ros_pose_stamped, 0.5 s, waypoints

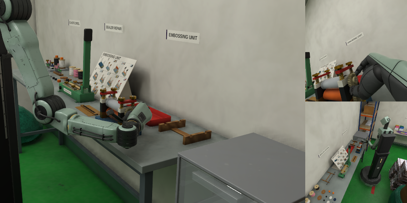R 460 254 111, -69 65 -32, 46 74 50, 21, tips 16 27 149, 22 81 150, 8 54 76, -14 51 68. Base. Camera 1108 -935 534, -40 88 -26, 90 43 3
pose: {position: {x: 0.4603, y: 0.2544, z: 0.1109}, orientation: {x: -0.080, y: -0.808, z: -0.354, w: 0.465}}
gripper: {position: 0.0214}
thumb: {thumb_x: 0.0158, thumb_y: 0.0269, thumb_z: 0.1485}
index: {index_x: 0.0216, index_y: 0.0806, index_z: 0.1498}
middle: {middle_x: 0.0082, middle_y: 0.0541, middle_z: 0.0756}
ring: {ring_x: -0.0137, ring_y: 0.0513, ring_z: 0.0676}
base: {forward: 0.0000, left: 0.0000, turn_left: 0.000}

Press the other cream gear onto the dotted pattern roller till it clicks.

pose: {position: {x: 0.4665, y: 0.2500, z: 0.1102}, orientation: {x: -0.076, y: -0.808, z: -0.353, w: 0.465}}
gripper: {position: 0.0063}
thumb: {thumb_x: 0.0227, thumb_y: 0.0685, thumb_z: 0.1344}
index: {index_x: 0.0269, index_y: 0.0426, index_z: 0.1337}
middle: {middle_x: 0.0082, middle_y: 0.0535, middle_z: 0.0759}
ring: {ring_x: -0.0137, ring_y: 0.0519, ring_z: 0.0671}
base: {forward: -0.0001, left: 0.0000, turn_left: 0.001}
